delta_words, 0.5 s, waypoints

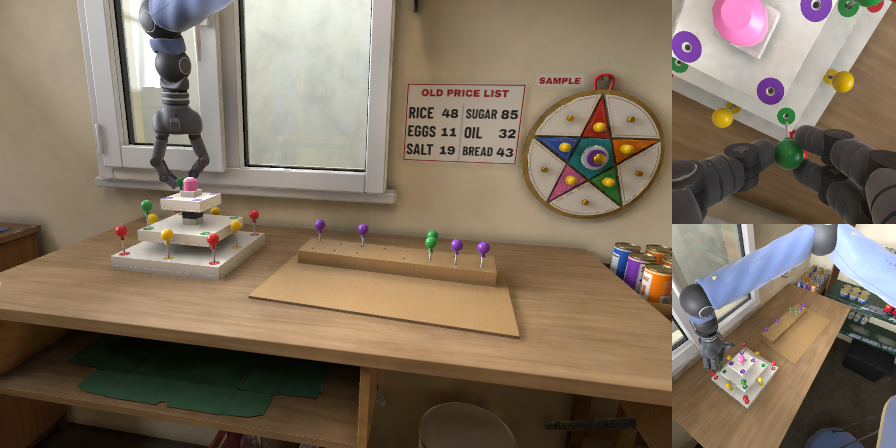R -376 178 1041, -3 100 8, -98 -1 -21, 13, tips 0 -18 176, 15 18 178, -15 19 178. Base. Camera 1196, 1 26 96, 100 -2 0

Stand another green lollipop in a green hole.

R right 1 down 3 near 3 tipaway 0 close 13t500509497i500493498m500493498 B500500500
